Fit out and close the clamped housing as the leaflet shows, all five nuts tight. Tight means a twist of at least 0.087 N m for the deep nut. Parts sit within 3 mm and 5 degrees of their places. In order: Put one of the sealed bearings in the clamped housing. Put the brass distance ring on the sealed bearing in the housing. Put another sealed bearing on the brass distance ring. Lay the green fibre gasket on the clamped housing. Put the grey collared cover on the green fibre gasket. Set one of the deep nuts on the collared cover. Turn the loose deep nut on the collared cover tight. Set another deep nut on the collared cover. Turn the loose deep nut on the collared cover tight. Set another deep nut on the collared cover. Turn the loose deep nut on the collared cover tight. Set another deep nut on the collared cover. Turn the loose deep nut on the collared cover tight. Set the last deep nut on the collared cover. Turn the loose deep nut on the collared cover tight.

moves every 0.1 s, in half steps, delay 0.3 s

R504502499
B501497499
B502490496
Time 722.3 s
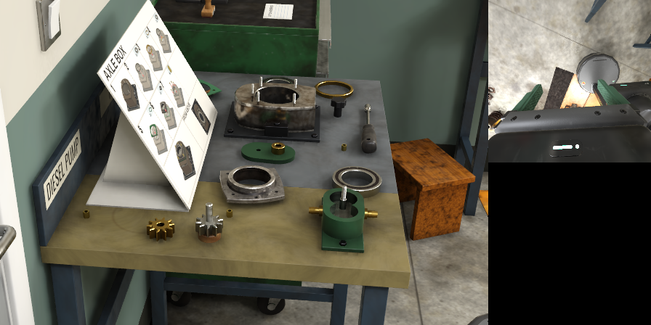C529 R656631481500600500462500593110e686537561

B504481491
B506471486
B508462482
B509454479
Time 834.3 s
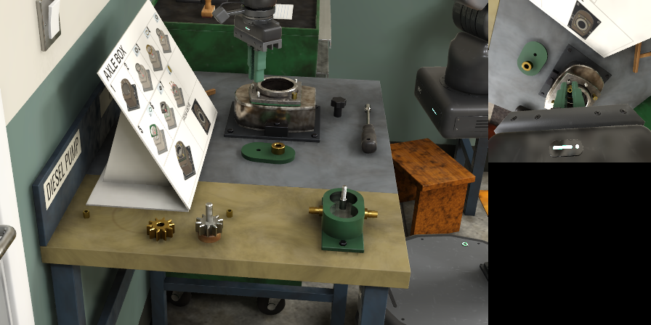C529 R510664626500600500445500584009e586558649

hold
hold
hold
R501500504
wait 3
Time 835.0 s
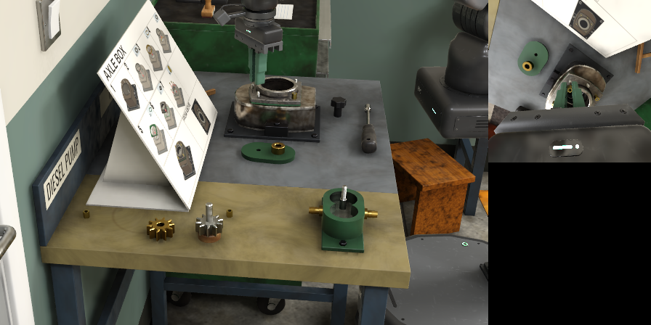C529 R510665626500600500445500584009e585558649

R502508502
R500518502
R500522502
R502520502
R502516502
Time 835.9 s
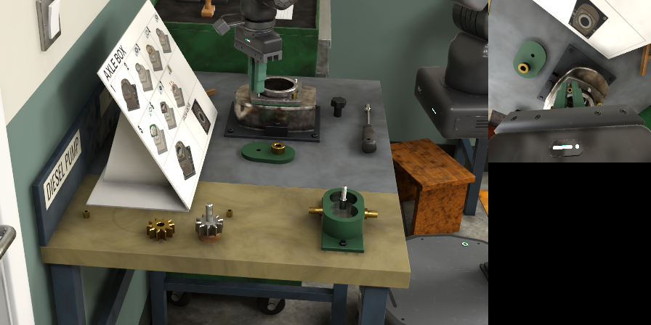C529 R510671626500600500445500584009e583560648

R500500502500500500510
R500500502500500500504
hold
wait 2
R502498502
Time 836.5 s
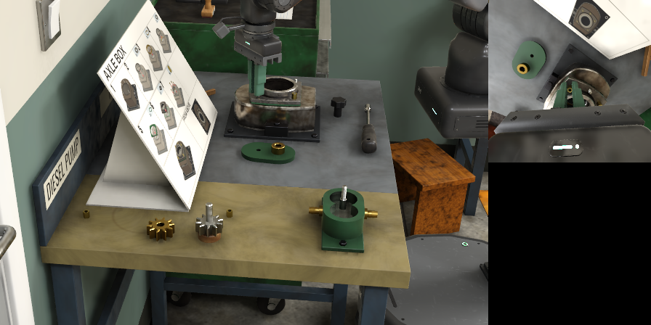C529 R510671626500600500445500584009e583560647

R503496505
R500498510
R491498508
R480498502
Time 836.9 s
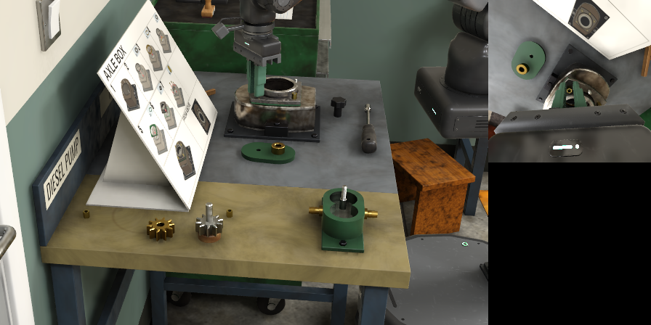C529 R509671626500600500445500584013e583560648

R479498490
R494500483
R516498486
R528496504
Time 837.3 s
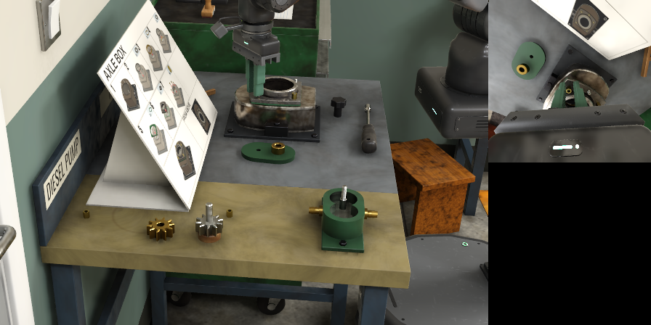C529 R507671625501600500445501584014e581562647

R518496519
R512498528
R495498517
R476500503
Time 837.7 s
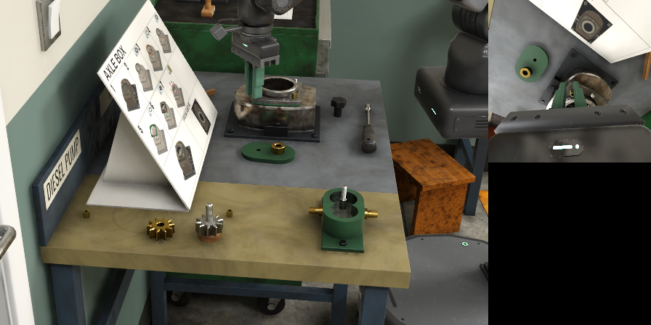C529 R508672624499600500445500584014e583560647

R478500490
R494500481
R516498486
R526496505
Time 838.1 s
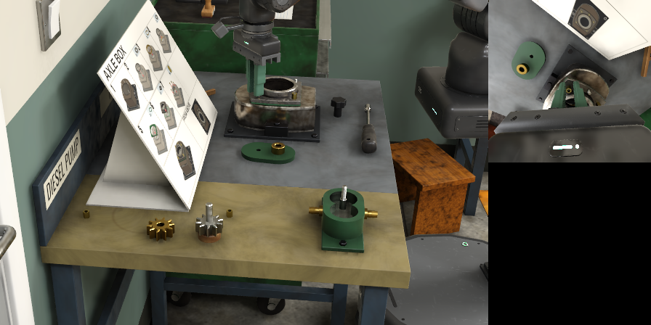C529 R508672625501600500445501584014e581562647

R518496519
R512498528
R495496517
R476498503
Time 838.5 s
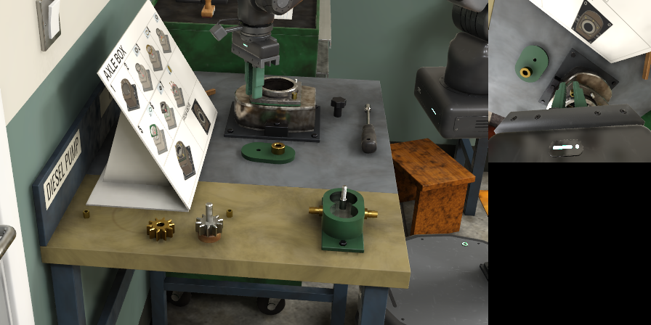C529 R508672624499600499445500584014e583560647

R478500490
R494500483
R516498486
R526496505
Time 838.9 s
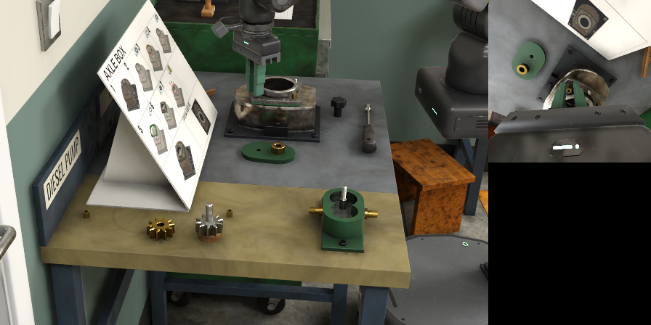C529 R508671625501600499445501584014e581562647

R518498519
R511498524
R491498516
R476500503
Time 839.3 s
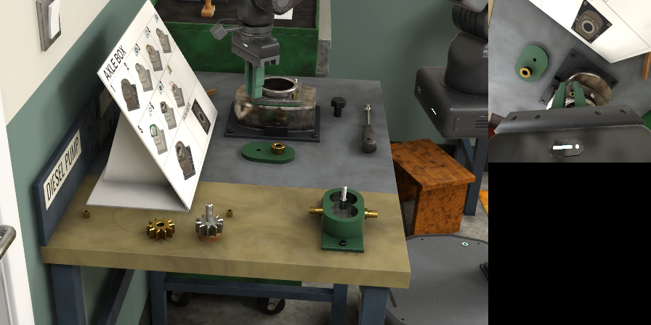C529 R509671624499600500445500584014e583560647

R478500490
R494500481
R516498486
R526496505
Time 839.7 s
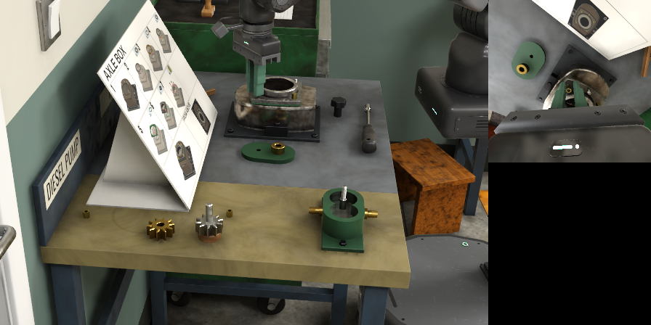C529 R507672625501600500445501584013e581562647

R518496519
R512498528
R496498519
R476500503
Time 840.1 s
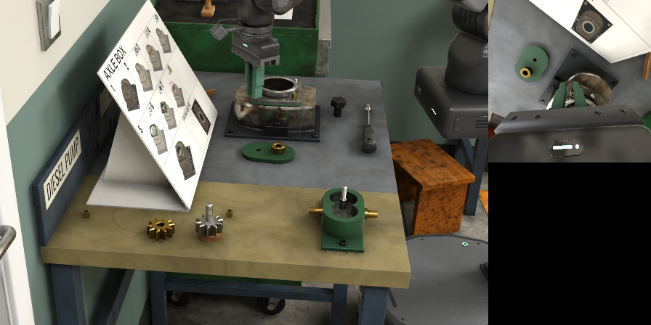C529 R508672624499600499445500584014e583560647

R478500490
R494498481
R516498486
R526498505
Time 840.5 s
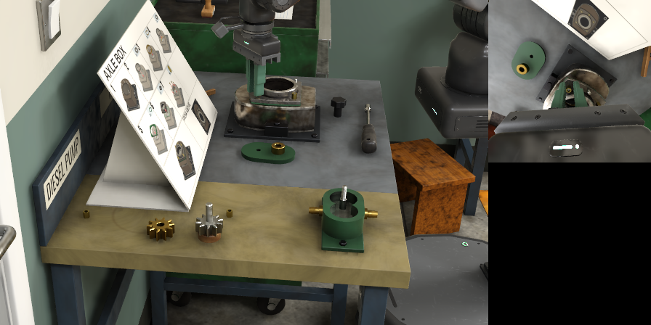C529 R508671625501600500445501584014e581562647

R518498519
R512498528
R495498517
R476498503
